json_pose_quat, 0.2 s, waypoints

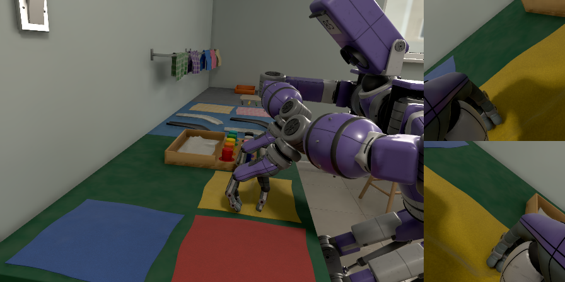R 451 56 16, 1 0 -100, 100 0 1, 29, tips 15 21 125, 21 64 126, 4 65 126, -12 66 122. L 458 249 16, 1 0 -100, -100 8 -1, 34, tips 15 -16 125, 21 -65 125, 4 -66 125, -13 -64 122. Base. Camera 460 949 385, 13 -95 -29, -99 -15 6
{"right": {"position": [0.451, 0.056, 0.016], "rotation": [0.003, 0.706, 0.708, 0.002], "gripper": 0.029, "thumb": [0.015, 0.021, 0.125], "index": [0.021, 0.064, 0.126], "middle": [0.004, 0.065, 0.126], "ring": [-0.012, 0.066, 0.122]}, "left": {"position": [0.458, 0.249, 0.016], "rotation": [0.003, -0.678, 0.735, -0.001], "gripper": 0.034, "thumb": [0.015, -0.016, 0.125], "index": [0.021, -0.065, 0.125], "middle": [0.004, -0.066, 0.125], "ring": [-0.013, -0.064, 0.122]}, "base": [0.000, 0.000, 0.000]}

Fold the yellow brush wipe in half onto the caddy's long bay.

{"right": {"position": [0.454, 0.056, 0.015], "rotation": [0.004, 0.706, 0.708, 0.004], "gripper": 0.018, "thumb": [0.015, 0.026, 0.125], "index": [0.021, 0.058, 0.125], "middle": [0.004, 0.059, 0.125], "ring": [-0.012, 0.061, 0.122]}, "left": {"position": [0.462, 0.248, 0.015], "rotation": [0.005, -0.678, 0.735, -0.007], "gripper": 0.017, "thumb": [0.015, -0.020, 0.125], "index": [0.021, -0.060, 0.125], "middle": [0.004, -0.061, 0.125], "ring": [-0.013, -0.058, 0.122]}}
